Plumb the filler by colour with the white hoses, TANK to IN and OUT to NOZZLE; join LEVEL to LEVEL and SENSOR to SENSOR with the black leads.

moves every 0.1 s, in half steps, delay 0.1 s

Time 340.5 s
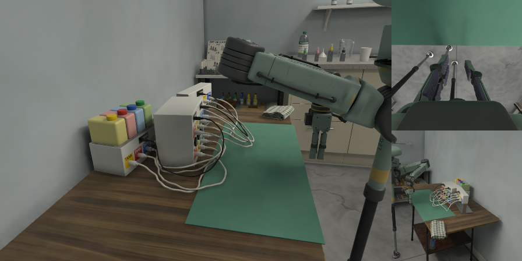C522 R599603458500600500524500597040e524519413

R518408497500500500540e508474494
R516424497500500500540e504490500
R510450498500500500538e500514510
R506476498e498518510
R502492500
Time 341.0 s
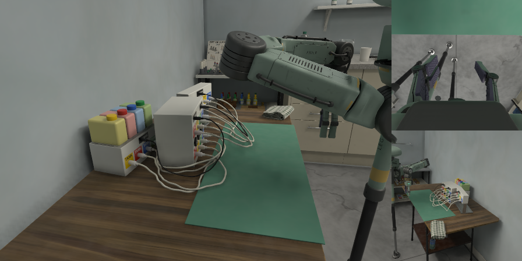C522 R603583457500600500524500597088e524518413

hold
hold
R500500500
hold
hold
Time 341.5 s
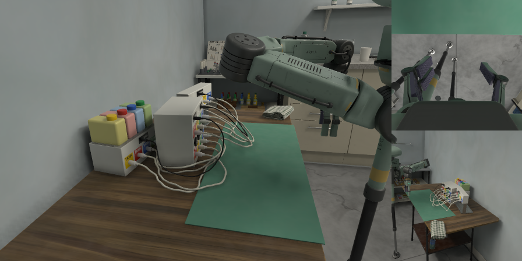C522 R603583457500600500524500597100e524518413

hold
hold
hold
hold
hold
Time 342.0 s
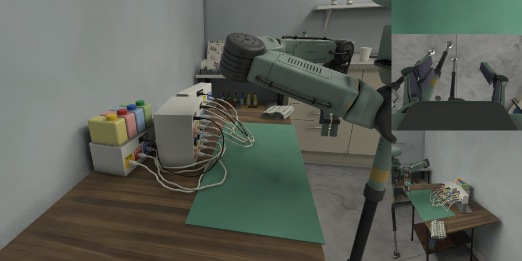C522 R603583457500600500524500597100e524518413

done
